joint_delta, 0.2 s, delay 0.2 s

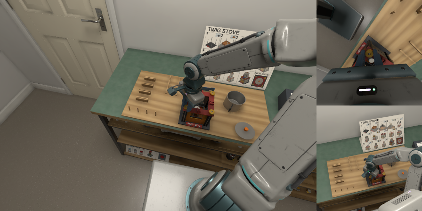R joints 38 27 66 129 -36 46 -77, 410 116 144, 0 0 -100, 77 64 0, 24. Torso joints 528. Camera -6 164 710, 57 11 -81, 19 -98 0

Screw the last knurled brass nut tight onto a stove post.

R402434365501605456929476
